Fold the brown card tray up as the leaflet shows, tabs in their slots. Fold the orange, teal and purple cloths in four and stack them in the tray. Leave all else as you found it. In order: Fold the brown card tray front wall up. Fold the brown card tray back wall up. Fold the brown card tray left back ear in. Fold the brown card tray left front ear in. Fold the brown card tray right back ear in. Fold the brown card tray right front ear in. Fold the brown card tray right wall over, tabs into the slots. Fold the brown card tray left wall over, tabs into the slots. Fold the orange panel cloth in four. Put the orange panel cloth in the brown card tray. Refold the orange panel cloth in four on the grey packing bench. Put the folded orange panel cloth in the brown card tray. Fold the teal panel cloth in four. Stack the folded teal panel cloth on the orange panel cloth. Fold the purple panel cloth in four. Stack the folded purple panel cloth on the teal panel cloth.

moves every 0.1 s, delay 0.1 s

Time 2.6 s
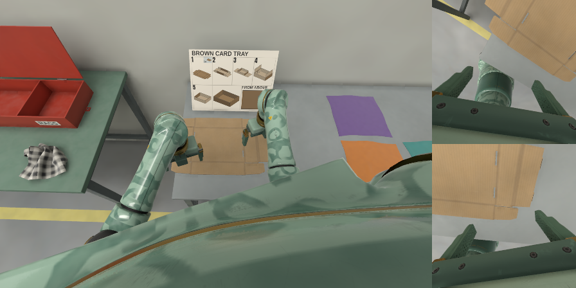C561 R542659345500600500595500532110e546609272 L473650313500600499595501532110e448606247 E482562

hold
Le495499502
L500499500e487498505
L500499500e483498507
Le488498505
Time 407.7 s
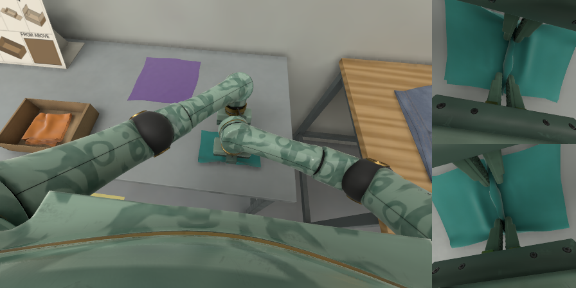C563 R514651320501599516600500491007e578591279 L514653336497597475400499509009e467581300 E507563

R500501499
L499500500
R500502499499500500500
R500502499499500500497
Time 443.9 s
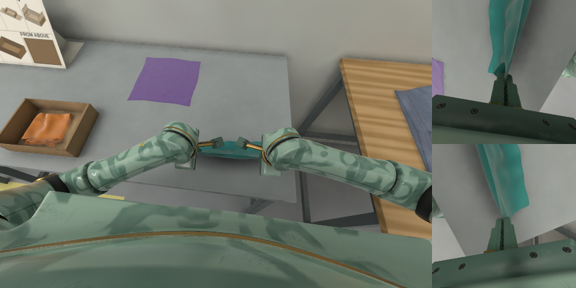C563 R538634312503595532509468594002e605585268 L482636314503595532491532406003e414600272 E507563

R500476494492500500500 L499477494492500502500e510498512
R500478493491501500500 L500477494492500501500e505491521
R499480493491501501500 L500479494491500501500e499484528
R499482493492500501500 L499482493491500501500e494478532
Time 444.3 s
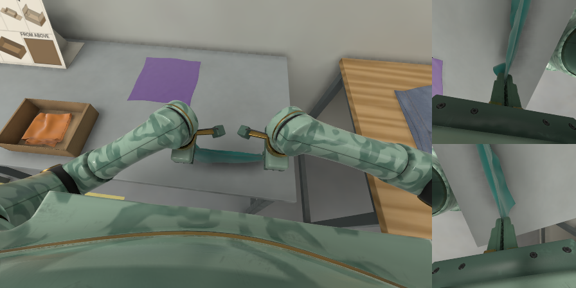C563 R538624309502598520509480598002e605580274 L482626312503598520491520403003e417599277 E507563

R499484493493500500500 L499485493493500501500e493478530
R500486493494500500500 L499487493494500501500e494480525
R500487493494500500500 L499488493494500501500e495481521
R500488493495500500500 L499489493494500501500e495481518
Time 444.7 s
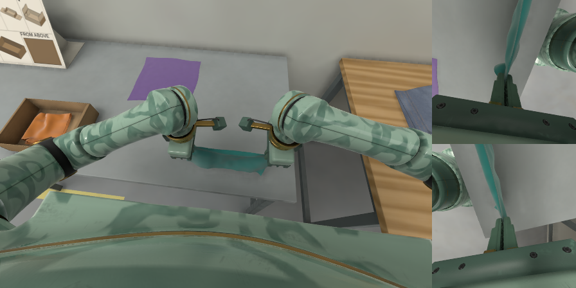C563 R538618306501599510509490599002e606575279 L482620309501599511490511401003e415590289 E507563

R499489493495500501500 L499490493494500500500e496483516
R499490493495500501500 L499491492494500500500e496484514
R499492492494501500500 L499493493494499501500e497485513
R500494493495500500500 L499494493495500501500e498487510
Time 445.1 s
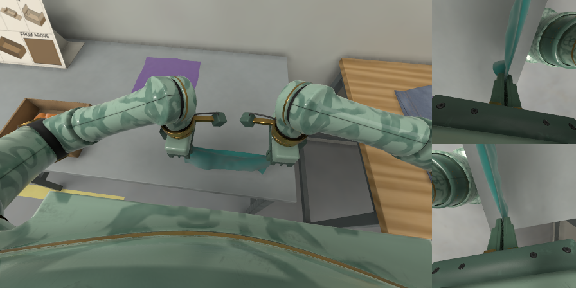C563 R537613303500600503509497600002e606571281 L482616306500600502490502400003e413583296 E507563

R500497495497500500500 L499497495497500500500e498493506
R500498498 Le499498502
hold
hold
